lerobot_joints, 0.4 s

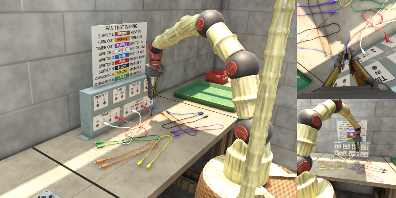R joints 23 24 21 71 -1 59 7, 665 -276 164, 6 -4 -100, 51 86 0, 11. Torso joints 129. Base. Camera -177 928 681, 55 -76 -35, -80 -60 4
{"j1.pos": 23.3, "j2.pos": 23.8, "j3.pos": 21.4, "j4.pos": 71.3, "j5.pos": -0.8, "j6.pos": 58.9, "j7.pos": 7.4, "grip.pos": 8, "t1.pos": 129.1, "forward.pos": 0.0, "left.pos": 0.0, "turn_left.pos": 0.0}

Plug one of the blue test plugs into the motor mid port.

{"j1.pos": 22.5, "j2.pos": 26.9, "j3.pos": 23.4, "j4.pos": 70.9, "j5.pos": 1.4, "j6.pos": 53.9, "j7.pos": -17.8, "grip.pos": 0, "t1.pos": 129.1, "forward.pos": 0.0, "left.pos": 0.0, "turn_left.pos": 0.0}
